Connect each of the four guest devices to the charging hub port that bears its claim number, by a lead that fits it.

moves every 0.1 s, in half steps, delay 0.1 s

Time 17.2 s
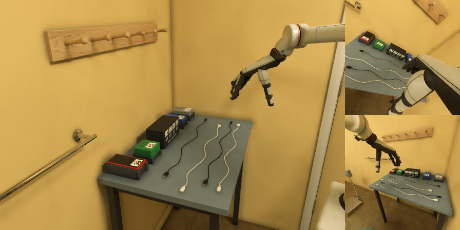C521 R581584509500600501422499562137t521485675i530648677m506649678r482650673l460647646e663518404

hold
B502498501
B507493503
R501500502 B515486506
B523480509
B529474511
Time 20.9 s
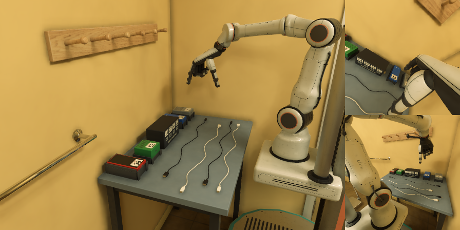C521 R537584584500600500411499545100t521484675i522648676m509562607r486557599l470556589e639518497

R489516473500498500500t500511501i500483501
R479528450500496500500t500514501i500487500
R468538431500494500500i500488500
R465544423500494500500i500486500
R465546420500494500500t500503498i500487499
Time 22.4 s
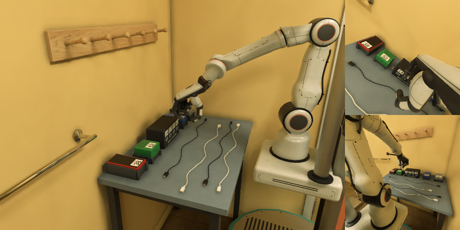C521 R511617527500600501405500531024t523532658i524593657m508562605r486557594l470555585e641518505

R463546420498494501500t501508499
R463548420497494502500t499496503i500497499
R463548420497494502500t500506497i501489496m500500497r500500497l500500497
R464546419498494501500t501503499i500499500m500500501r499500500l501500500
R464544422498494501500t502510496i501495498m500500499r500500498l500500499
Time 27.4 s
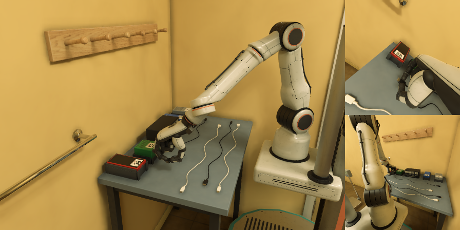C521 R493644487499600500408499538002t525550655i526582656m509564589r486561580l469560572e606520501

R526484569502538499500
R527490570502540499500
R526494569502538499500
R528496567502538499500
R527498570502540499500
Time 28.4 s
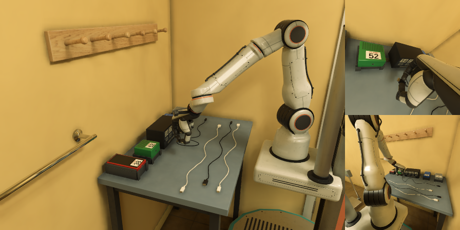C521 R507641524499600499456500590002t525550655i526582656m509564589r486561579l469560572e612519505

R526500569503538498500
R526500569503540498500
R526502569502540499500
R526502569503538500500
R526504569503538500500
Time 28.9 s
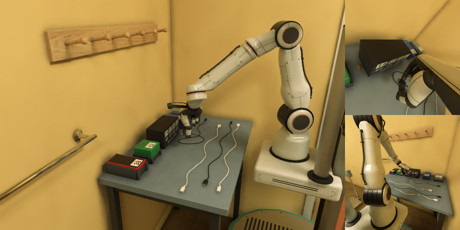C521 R513641542500600499492501600002t525550655i526582656m509564589r486561579l469560572e608520508

R526508569502538499500
R526510569502538499500
R525514567502538499500
R507516563504532499500
R486518560504526499500
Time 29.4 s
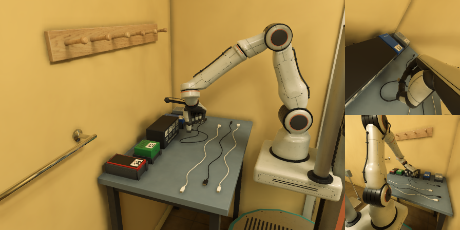C521 R520644561500600499527501596002t525550655i526582656m509564589r486561579l469560572e602522512

R474512541503516498500
R473506521
R482500506503500500500
hold
hold
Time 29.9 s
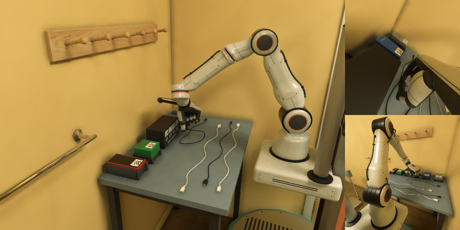C521 R514646568501600501537499593002t525550655i526582656m509564589r486561579l469560572e591526516

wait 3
R503498500
hold
R503496500
hold
R503498500
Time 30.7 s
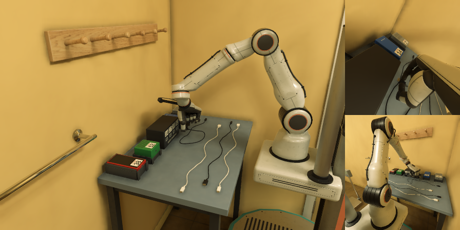C521 R514646568500600502536498593002t525550655i526582656m509564589r486561579l469560572e591526516

hold
R497500502500498500500
R489502506
R483502508500496500500
R479502509
R481502508501496502500
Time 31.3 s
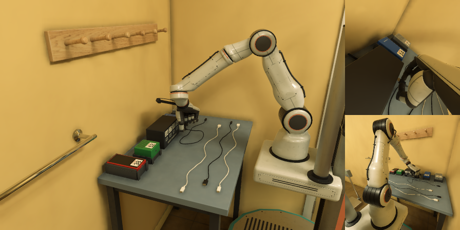C521 R511647570501600502534498594002t525550655i526582656m509564589r486561579l469560572e589527517

R488500507
R491498505
R492498503
R497498502
R497498502
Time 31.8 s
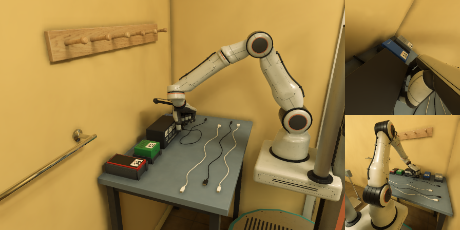C521 R507647571501600502533498594002t524550655i526582656m509564589r486561579l469560572e587529517

R494498502500502500500
R492496503
R492496503
hold
hold
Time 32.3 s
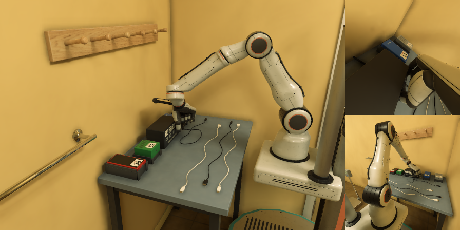C521 R507647571501600502534498594002t523550655i526583656m509564589r486561579l469560572e586529518

R503498500
R510498497
R521500491500498500500
R527498489
R527496492
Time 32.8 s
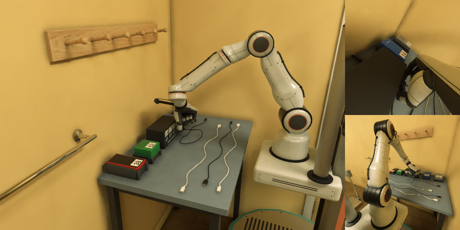C521 R510647570500600502533498594002t524550655i526582656m509564589r486561579l469560572e588528517

R521498494
R512498496
hold
hold
hold
R494498505500502500500
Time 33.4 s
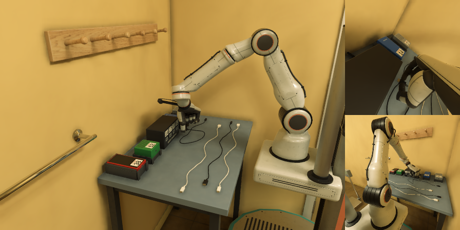C521 R513647569500600502533498594002t524550655i526582656m509564589r486561579l469560572e591526516

R485498507
R481498508500504500500
R482496509500504500500
R486498508
R491498505
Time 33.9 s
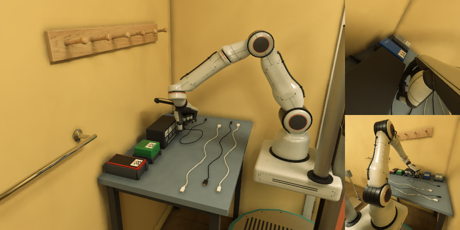C521 R509647570501600502536498593002t524550655i526582656m509564589r486561579l469560572e587529517

R492498503
R494498502t506527484i505476485
hold
R494498502501502502500
R492498503
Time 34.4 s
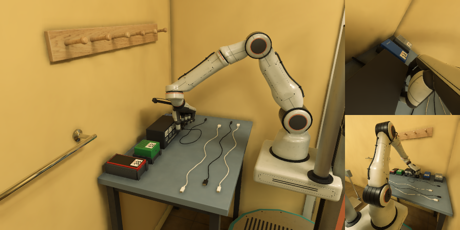C521 R507647571501600502536498593002t524550655i526583656m509564589r486561579l469560572e585530518

R492498503
R492496503498500501500
hold
hold
R491496505
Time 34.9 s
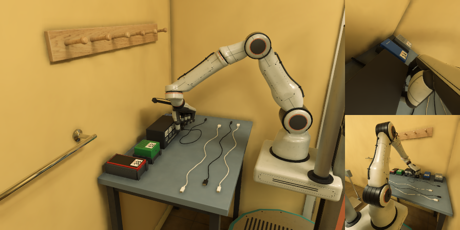C521 R507647571501600501537498593002t525551655i525583657m509564589r486561579l469560572e585530518

R491496505501502502500
R489496506
R492498503500502500500
R492498503500502500500
R491498505
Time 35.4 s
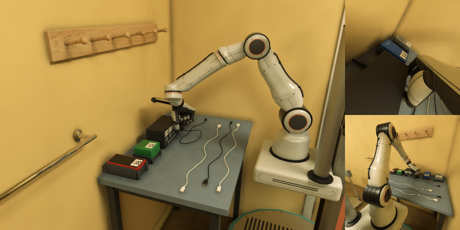C521 R506647571500600502539498592002t525551655i525583657m509564589r486561579l469560572e584530518

R490498503
R492498503500500500500
R494498502500502500500
R492498503
hold
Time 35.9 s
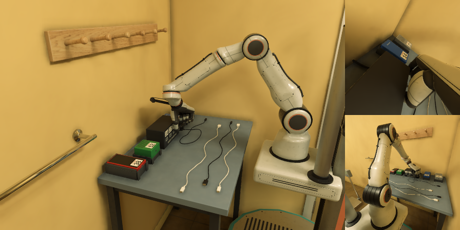C521 R505647572501600502540498591002t524551655i525583657m509564589r486561579l469560572e583531518

R491498505
hold
hold
hold
R491498505
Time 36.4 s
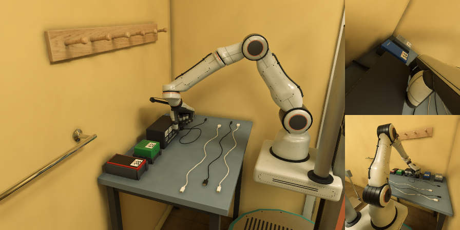C521 R505647572501600502540498591002t524551655i525583657m509564589r486561579l469560572e582532518

hold
R489498506
R488498504
R488498504
R487498506t506526485i506475484
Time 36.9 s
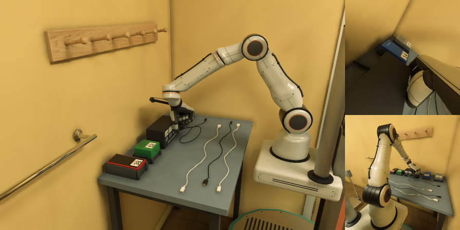C521 R504647572500600502541498591002t522551654i525583657m509564589r486561579l469560572e582532519

hold
R485498507
Rt505520489i504480488
Rt502507497i501493497
R489498506t500499500i499500500
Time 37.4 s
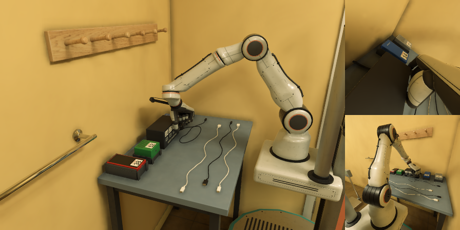C521 R505647572500600502542498591001t523552654i529583657m509564589r486561579l469560572e582532519

R487496506t499497500i497501500
R492498503499498498500i499502499
Rt501496500i500503499
R495496504t502493501i499507500m500499502r500499502l500499502
R498488504t503491501i499509500m500499508r500500505l500500504
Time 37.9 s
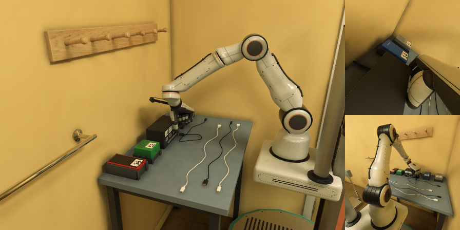C521 R504647572500600502541499591005t521549654i525585656m509564589r486561579l469560572e582532519

R502478503t504491501i499509500m500497511r500498505l500498504
R519470495499496498500t505494501m500498511r500497509l501497508
R537468486497492500500t505496500m500500508l501498505
R555476480498492501500t502500499i500498500r499501505l500500504
R560486479t499503499i500497500r500500503l501500502
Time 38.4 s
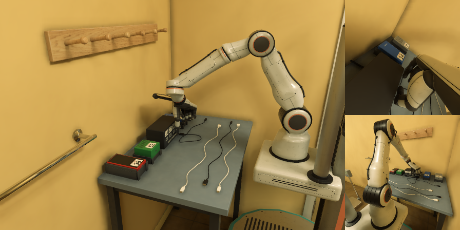C521 R509642570500600501537499593019t526538655i524594656m509562603r486557590l469556581e588528517

R546494481499498498500t498504500m500500501r500500503l501500502
R531498488m500500501r500499502
R516500495r500499502l500499502
hold
hold
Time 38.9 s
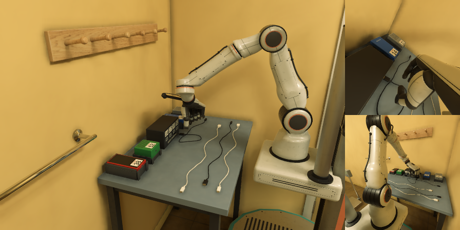C521 R518641566500600500536500593014t524542655i524592656m509562605r486557594l469556584e598523515

hold
R513494494t500499500l501500500
R530490489
R548490480
R558494477
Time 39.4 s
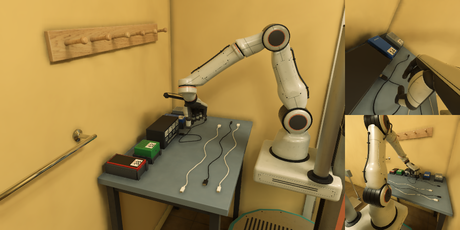C521 R523640565500600500536500593014t524541655i524592656m509562605r486557594l470555584e600522514

R551496480
R539498488
R521498494
hold
hold
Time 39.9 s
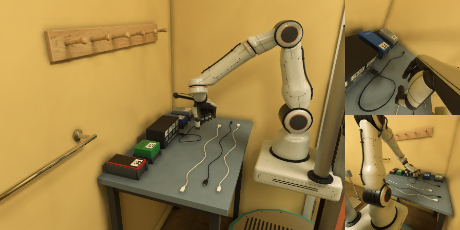C521 R533639561500600500536500593014t524541655i524592656m509562605r486557594l470556584e611519511

hold
hold
R487504516500502500500t500501500
R475512530
R473524534
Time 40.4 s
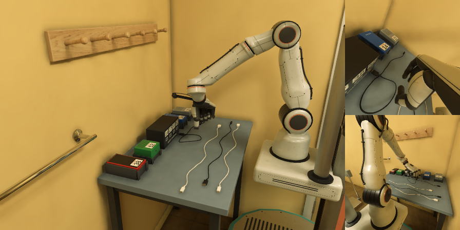C521 R530640563500600500537500593014t524542655i524592656m509562605r486557594l470556584e609519512

R478530527
R488520514501502502500
R498506504
hold
hold
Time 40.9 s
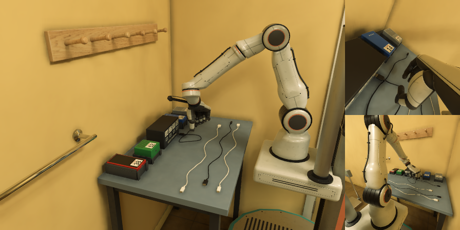C521 R526645568500600500538500593014t524542655i524592656m509562605r486557594l470555584e601522515

R492504503
R481510508
R463518514
R450522517500502500500
R444526519
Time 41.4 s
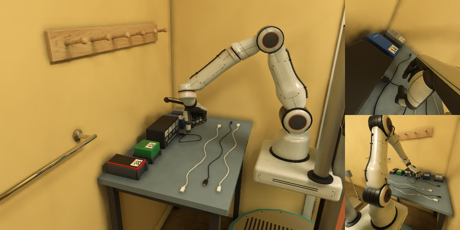C521 R520648570500600500538499593014t524542655i524592656m509562605r486557594l470555584e596524516

R448528518500502503500
R463530511500502503500
R482528506
R494522502
R501514502
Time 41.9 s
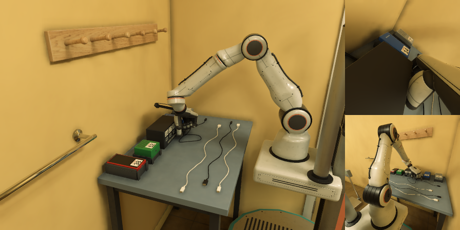C521 R510656573501600500539500592014t524542655i524592656m509562605r486557594l470555584e583531520

R503510500
hold
Ri500500501
Rt500504500i500496501
hold
Rt500504500
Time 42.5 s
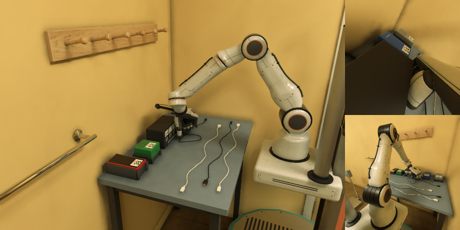C521 R510657573499600501539500592011t524544655i525590656m509562605r486557594l470555584e583532520

R502504499t500503500i500496501
Ri500496501
Rt500503500i500496501
Rt501503500i501496501
Rt501504500i501496501
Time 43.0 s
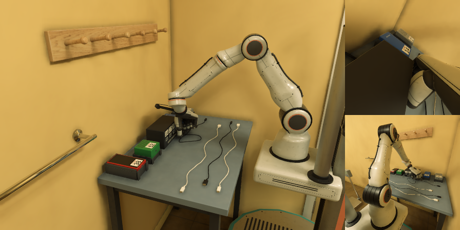C521 R509657573499600501539500592004t524548655i525584656m509562605r486557594l470555584e583532520

Rt501504498i500496499r500500499
Rt502514493i502487493m500500496r500500496l500501497
Rt504524487i504479487l501500496
Rt504526486i505476485m500500495r500500496l501501496
Ri505475485m500500495r500500496l501501496
Rr500500496
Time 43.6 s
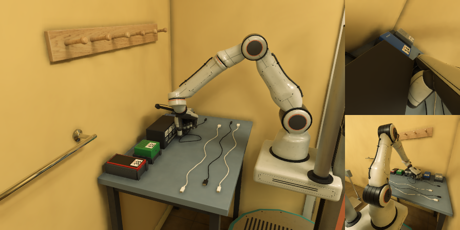C521 R509657573499600501539500592000t525552652i526583656m509562601r486557590l470556581e583532520

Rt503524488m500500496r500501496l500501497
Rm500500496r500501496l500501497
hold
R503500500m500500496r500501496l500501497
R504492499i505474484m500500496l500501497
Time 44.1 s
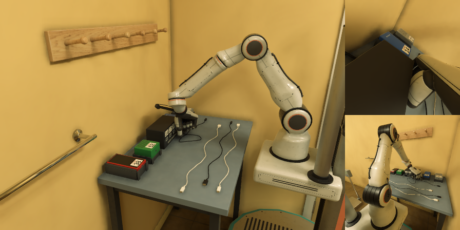C521 R509657573499600501539500592000t524552652i526583656m509562594r486558584l470558576e582532520

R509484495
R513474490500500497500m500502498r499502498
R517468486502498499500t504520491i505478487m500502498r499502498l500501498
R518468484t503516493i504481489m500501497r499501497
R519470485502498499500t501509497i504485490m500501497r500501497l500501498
